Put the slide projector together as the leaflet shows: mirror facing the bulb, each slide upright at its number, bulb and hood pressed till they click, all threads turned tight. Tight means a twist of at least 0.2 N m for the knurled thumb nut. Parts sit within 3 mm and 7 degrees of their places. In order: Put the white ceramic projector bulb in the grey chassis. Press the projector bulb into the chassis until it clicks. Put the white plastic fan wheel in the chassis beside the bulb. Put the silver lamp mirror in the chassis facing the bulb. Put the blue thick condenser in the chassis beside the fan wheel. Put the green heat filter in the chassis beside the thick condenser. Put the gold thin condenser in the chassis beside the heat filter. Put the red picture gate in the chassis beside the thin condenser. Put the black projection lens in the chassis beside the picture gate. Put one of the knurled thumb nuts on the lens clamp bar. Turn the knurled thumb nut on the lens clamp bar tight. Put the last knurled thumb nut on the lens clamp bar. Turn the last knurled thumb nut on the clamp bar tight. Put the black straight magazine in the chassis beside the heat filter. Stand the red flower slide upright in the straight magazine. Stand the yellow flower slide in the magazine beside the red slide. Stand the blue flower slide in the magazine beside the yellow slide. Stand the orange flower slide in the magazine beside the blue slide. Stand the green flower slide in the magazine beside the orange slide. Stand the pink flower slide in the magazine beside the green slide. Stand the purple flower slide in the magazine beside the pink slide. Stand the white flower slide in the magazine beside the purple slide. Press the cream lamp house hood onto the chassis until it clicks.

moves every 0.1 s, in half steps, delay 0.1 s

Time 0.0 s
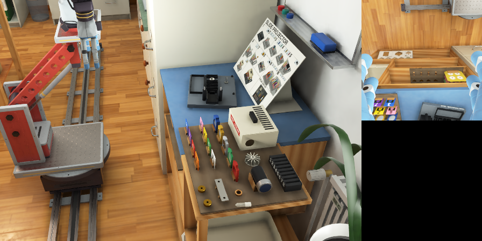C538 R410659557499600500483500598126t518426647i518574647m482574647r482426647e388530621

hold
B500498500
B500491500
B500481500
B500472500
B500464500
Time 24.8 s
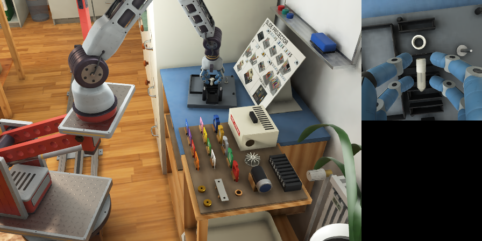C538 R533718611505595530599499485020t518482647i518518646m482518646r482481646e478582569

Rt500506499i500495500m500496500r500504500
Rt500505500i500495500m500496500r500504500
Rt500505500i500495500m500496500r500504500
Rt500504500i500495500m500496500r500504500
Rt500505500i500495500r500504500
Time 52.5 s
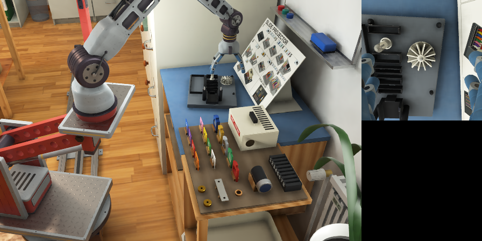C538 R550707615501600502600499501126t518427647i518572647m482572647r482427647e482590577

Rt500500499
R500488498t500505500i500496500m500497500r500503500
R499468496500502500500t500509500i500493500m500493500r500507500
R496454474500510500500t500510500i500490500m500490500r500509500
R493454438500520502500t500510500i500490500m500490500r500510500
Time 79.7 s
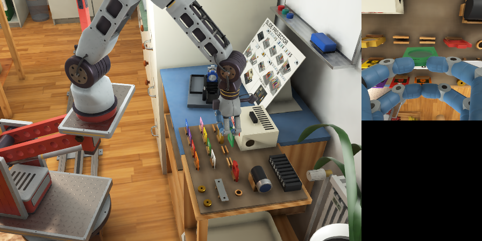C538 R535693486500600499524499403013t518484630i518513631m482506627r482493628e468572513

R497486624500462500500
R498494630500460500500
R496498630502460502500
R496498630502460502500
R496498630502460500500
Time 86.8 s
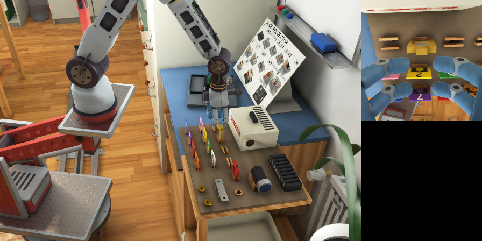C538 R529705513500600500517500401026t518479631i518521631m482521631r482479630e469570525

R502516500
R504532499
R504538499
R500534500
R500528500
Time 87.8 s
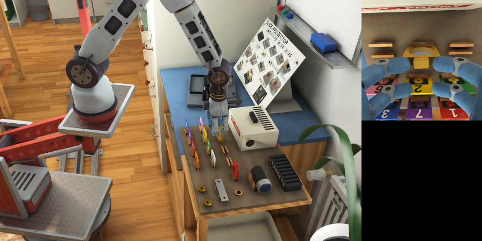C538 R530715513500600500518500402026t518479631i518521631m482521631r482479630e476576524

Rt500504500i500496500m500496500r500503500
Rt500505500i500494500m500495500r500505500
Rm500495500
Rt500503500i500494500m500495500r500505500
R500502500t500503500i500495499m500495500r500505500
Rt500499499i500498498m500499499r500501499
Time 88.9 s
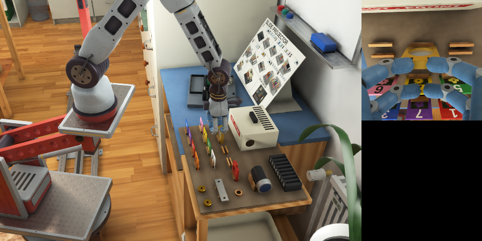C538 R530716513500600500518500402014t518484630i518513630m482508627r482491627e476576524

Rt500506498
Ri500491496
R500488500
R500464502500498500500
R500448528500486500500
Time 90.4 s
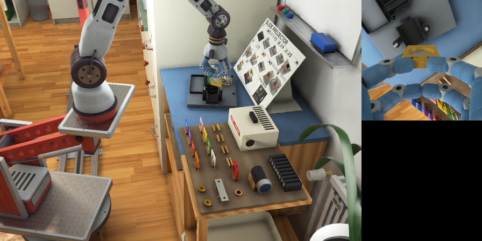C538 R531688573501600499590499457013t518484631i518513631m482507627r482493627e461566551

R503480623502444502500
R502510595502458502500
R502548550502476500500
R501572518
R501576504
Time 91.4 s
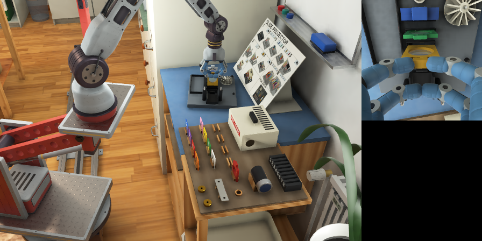C538 R532706596500600499600500494013t518484631i518513631m482507627r482493627e472577567

hold
hold
R500502500502500500500
R502506498
R502508498
R500510500
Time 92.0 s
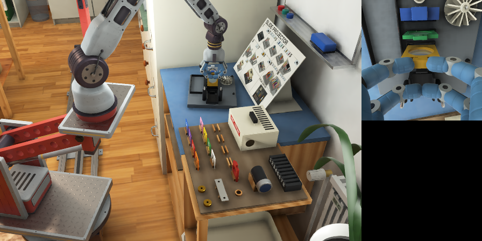C538 R532707596500600500600500493013t518484631i518513631m482507627r482493627e473577567

R500510500
R500512500
R500510500
R500510500
R500510500
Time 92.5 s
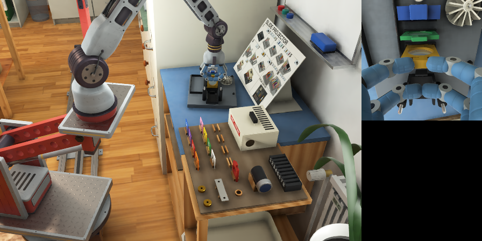C538 R532710596500600500600500494013t518484630i518513631m482507627r482493627e474578568

R500510500
R500508500
hold
hold
hold
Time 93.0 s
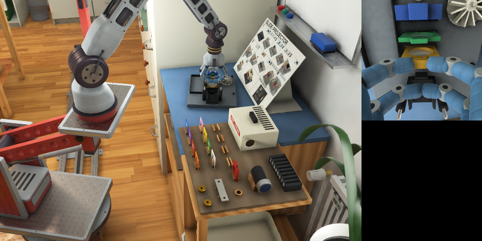C538 R532712596500600500600500494013t518484630i518513631m482507627r482493627e475580568

Rt500505498i500493497
Rt500502499i500498499m500499500r500501500
Rt500499500i500501500m500501500r500499500
hold
Rt500499500m500501500r500499500
Rt500499500i500501500m500502500r500498500
Rt500497500i500503500m500503500r500497500
Rt500493500i500507499m500510501r500491501
Rt500495500i500506499m500510502r500490502
Rt500499500i500503500m500509503r500491503
Ri500501500m500505502
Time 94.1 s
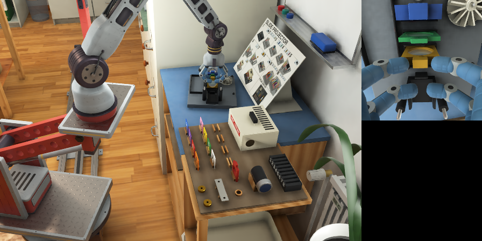C538 R532712596500600500600500494028t518477631i518520631m482515629r482485628e475580568

Rt500502500m500503501r500497501
R500496500
R499476496
R500456488500502502500
R503454451500514500500
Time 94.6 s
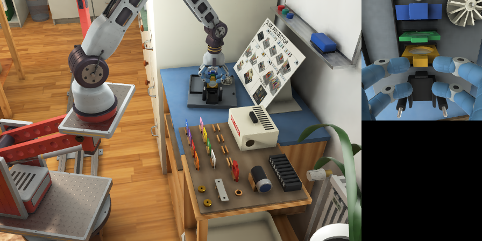C538 R532710596500600500600500494026t518479631i518521631m482521630r482479630e474578568

R506466410500526500500
R506480382500534500500
R508494369500538500500
R507498363500540500500
R507500361498540500500
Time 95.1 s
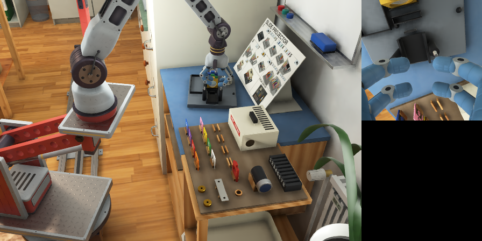C538 R534702572500600501595500470026t518479631i518521631m482521630r482479630e470572554

R507500361498540500500
R507500363498540500500
R505498364498540500500
R507500363498540500500
R507500361498540500500
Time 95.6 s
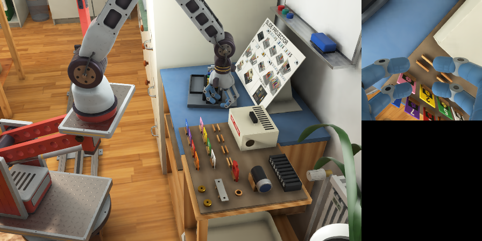C538 R535702535500600501578501437026t518479631i518521631m482521630r482479630e470570536

R507500363498540500500
R507498363498540500500
R507500363498540500500
R507500361498540500500
R507500363498538500500
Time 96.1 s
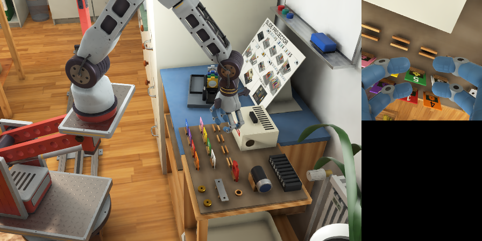C538 R537702498500600501549501413026t518479631i518521631m482521630r482479630e472573518

R506500370498538500500
R506502382498534500500
R503514417498524500500
R503526455498512498500
R502520484498504498500
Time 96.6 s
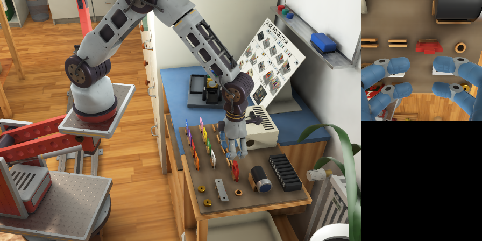C538 R538704465500600500518500402026t518479631i518521631m482521630r482479630e475582500

hold
hold
R500500502500500500500
hold
R500508500
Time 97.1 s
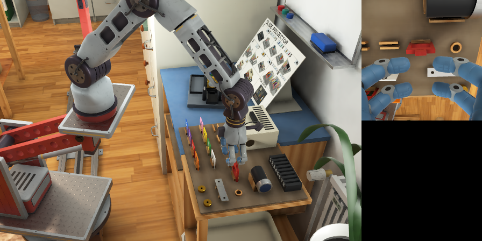C538 R538706464500600500517500401026t518479631i518521631m482521630r482479630e475582500

R498522500
R498534502
R498536502
R500530500
R500526500
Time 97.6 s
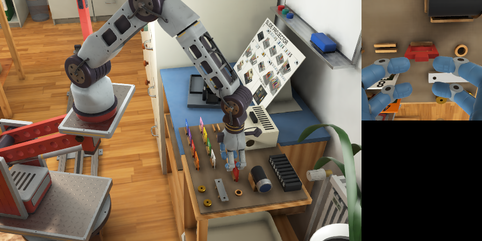C538 R538713464500600500517500401026t518479631i518521631m482521630r482479630e478585499

R500518500
R500508500
hold
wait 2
Rt500504500i500496500m500497500r500503500
Rt500506500i500495500m500495500r500505500
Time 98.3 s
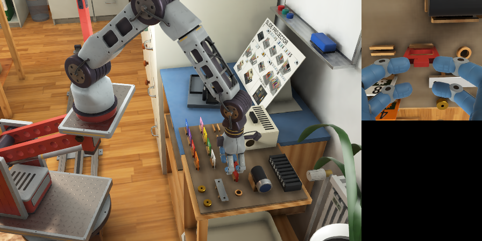C538 R538716464500600500517500401025t518480631i518521631m482520630r482480630e479587498

Ri500495500
Rt500503500i500495500m500495500r500505500
Rt500499500i500495500m500495500r500505500
Ri500499499m500499500r500500501
Rt500501499i500497498m500498499r500502499
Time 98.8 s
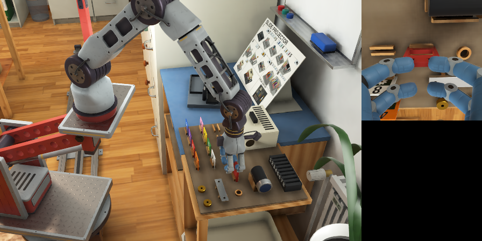C538 R538716464500600500517500401016t518483631i518515631m482514631r482486630e479587498

Rt500504497i500495496m500496497r500504497
Rt500505497i500493496m500494496r500507496
Rr500505497
Rt500506498i500492497m500495498r500504498
Rm500497500
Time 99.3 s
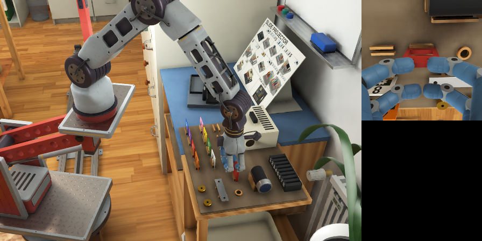C538 R538716464500600500517500401014t518485630i518514629m482508627r482492627e479587498

Rt500506498i500491497r500502500
Rm500498500
hold
R500488500
R500466500
R500444500
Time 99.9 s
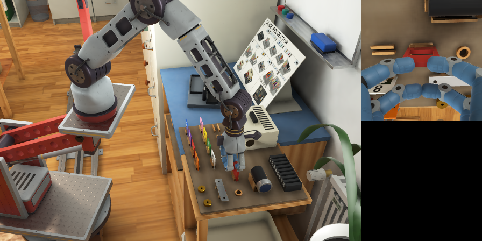C538 R538714464500600500517500401013t518485631i518514630m482506627r482493627e479586498

R500434500
R501428506500498502500
R500424514500496502500
R498434541500488500500
R494454580500476500500
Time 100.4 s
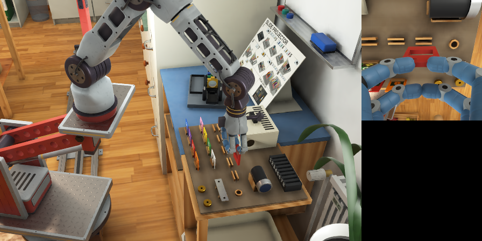C538 R538695466500600499520499402013t518485631i518514631m482506627r482493627e472578503

R495474610500466500500
R493488627500462500500
R492496631502460502500
R492496633502460502500
R494496632502460500500
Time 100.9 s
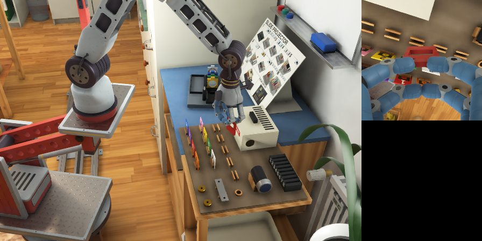C538 R536690497500600499550500414013t518485631i518514631m482506627r482493627e466569518

R492496633500460500500
R492498633500460500500
R492498633502460500500
R492498633502460500500
R494496632502460500500
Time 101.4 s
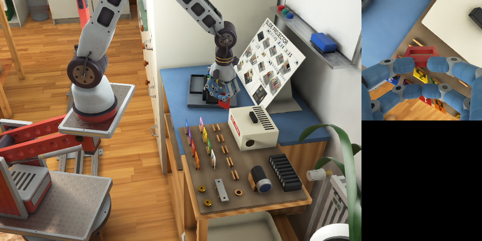C538 R534689533500600499579499438013t518485631i518514631m482506627r482493627e462566534

R492498633502460502500
R492498631502460502500
R492498631502460500500
R494496632502460500500
R495508624502462500500
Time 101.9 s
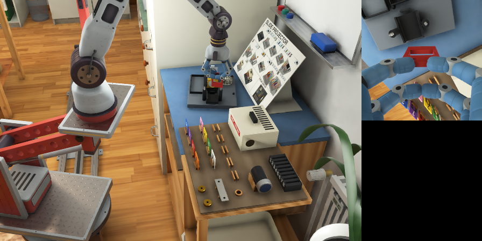C538 R532689569500600499596499472013t518485631i518514631m482506627r482493627e462566549

R494528606502468500500
R495548576502478500500
R498562539502488500500
R500566512
R500558502
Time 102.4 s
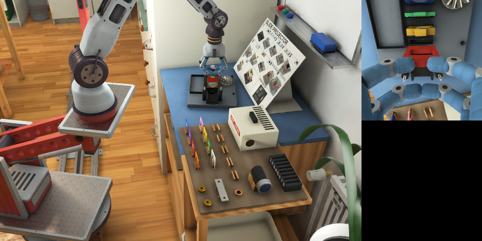C538 R531699590500600500600500493013t518485631i518514631m482506627r482493627e467572561

R500540500
hold
hold
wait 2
R500502500
R502508498500500502500
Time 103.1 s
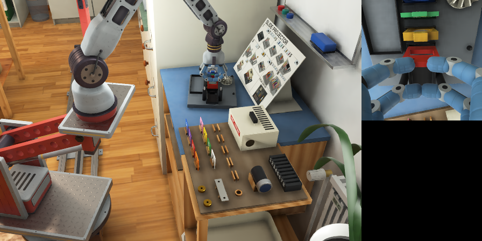C538 R532706590501600500600499493013t518485631i518514631m482506627r482493627e472575563

R502510498
R500510500
R500510500
R500512500
R500510500
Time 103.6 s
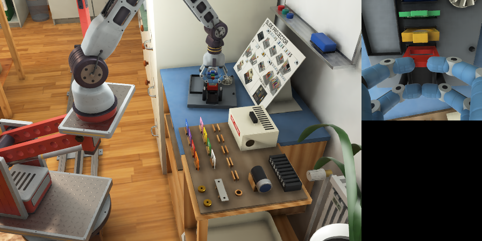C538 R532709590500600501600500493013t518485631i518514631m482506627r482493627e473576564

R500510500
R500510500
R500510500
R500508500
hold
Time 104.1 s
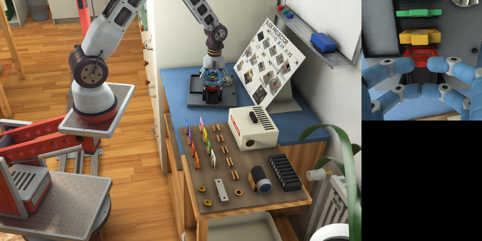C538 R532712590500600501600500493013t518485631i518514631m482506627r482493627e475578565

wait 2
Rt500503498i500495498m500499499
Rt500499500i500499500m500499500r500501500
Ri500501500m500501500r500499500
hold
Rt500499500i500501500m500502500r500498500
Ri500501500m500502500r500498500
Rt500495499i500505499m500506500r500494500
Rt500494500i500507500m500511502r500490502
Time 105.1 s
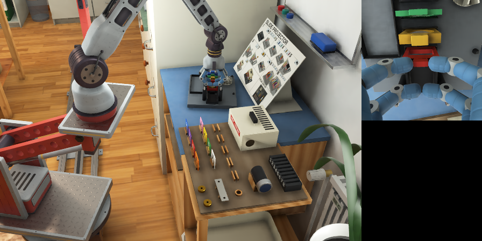C538 R532712590500600501600500493018t518482631i518516631m482509627r482491627e475578565

Rt500496500i500505500r500490503
Rt500499500i500502500m500508502
Rt500501500
Rm500502501
Rt500501500m500501501r500499500
hold
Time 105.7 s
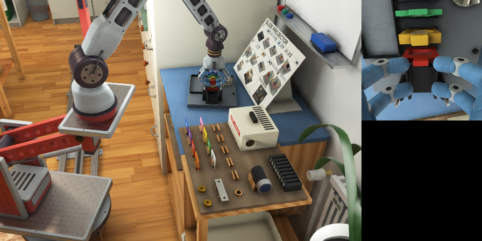C538 R532712590500600501600500493027t518479631i518521631m482521630r482480630e475578565

hold
R500478498t500497500i500503500m500504500r500496500
R501454494t500493500i500506500m500507500r500493500
R507438469500498500500t500490501i500509500m500510500r500490500
R515442439500496500500t500491501i500509501m500509501r500491501
R522462404500494500500t500495501
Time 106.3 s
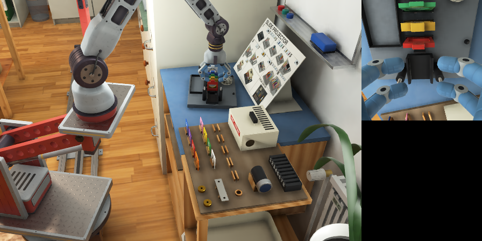C538 R533701583500600501600500494045t518469631i518529631m482530631r482470631e470572559

R528488378498494500500m500503501r500497501
R532500366498494500500
R532500366500492500500
R532502366500492500500
R532502368498494500500
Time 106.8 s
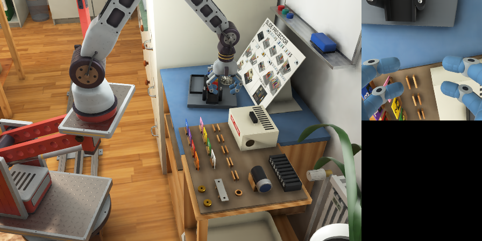C538 R541699548499600501600501501050t518467632i518533632m482532632r482468632e473572542

R532502368498494498500
R530502366498492498500
R532502366498492498500
R532502368498494500500
R530500368498494500500
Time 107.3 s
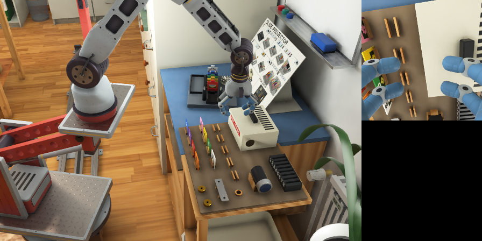C538 R549700515500600501600500507050t518467632i518533632m482532632r482468632e477575528

R530502366498492498500
R532502366498492498500
R532502366498494500500
R532502368498494500500
R531506370498494498500
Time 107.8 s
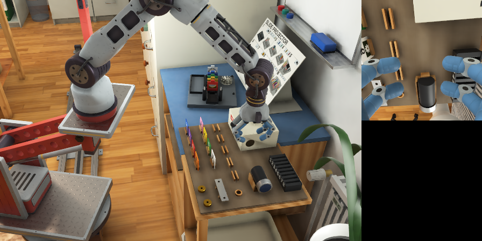C538 R558700476499600500599501514050t518467632i518533632m482532632r482468632e484587507

R525524389500494498500
R519544414500494498500
R513554451
R505548481
R502528498
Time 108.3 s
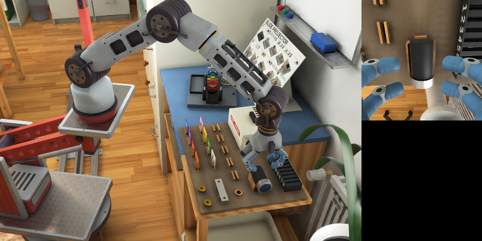C538 R562709456500600501598500518050t518467632i518533632m482532632r482468632e489599495

hold
hold
hold
R500516500
R502532498
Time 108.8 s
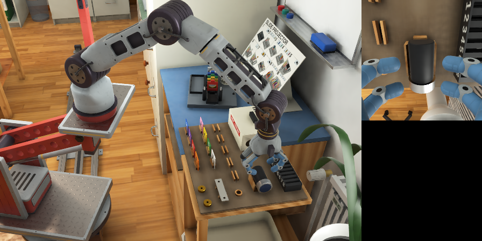C538 R562711456501600500598499518050t518467632i518533632m482532632r482468632e490601495

R501538496500502502500
R500534498
R500530500
R500522500
R500512500
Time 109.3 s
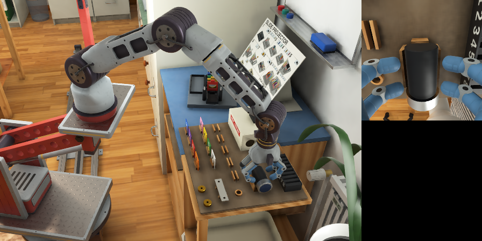C538 R562720456500600500599500517050t518467632i518533632m482532632r482468632e493606493

R500506500
hold
hold
Rt500502499i500499499m500499499r500501499
Rt500505499i500495499m500495499r500505499
hold
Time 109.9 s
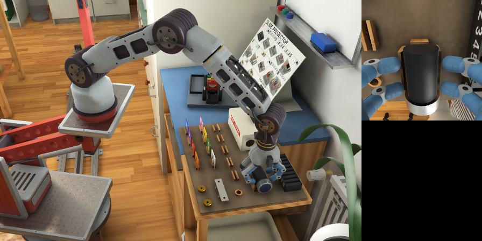C538 R562722456500600500599500517048t518468631i518532631m482532631r482468631e493607493

Rr500505500
Rt500504500i500495500m500495500r500505500
Rt500503500i500498500m500498500r500502500
Rt500502499i500497499m500497499r500503499
Rt500504498i500493497m500493497r500507497
Rt500506497i500490495m500489495r500510495
Rm500490496
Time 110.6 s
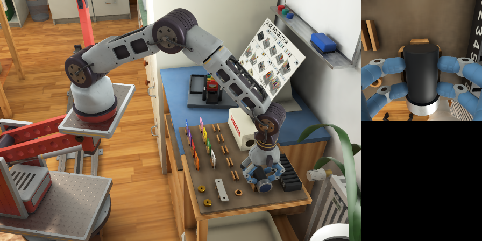C538 R562722456500600500599500517036t518474630i518526630m482526630r482475630e493607493

Rr500509496
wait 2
R500476500
R500450500
R500432500
R500430502
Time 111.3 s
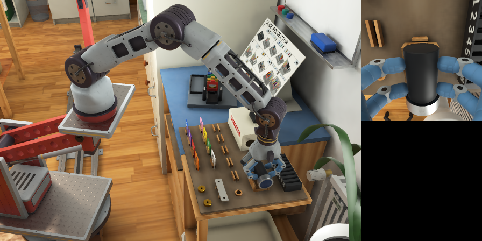C538 R562715456500600500599500517036t518474630i518525630m482525630r482475630e492604494

R496424513
R493426531500502500500
R482446569500504500500
R474472605500506500500
R467488625500506500500
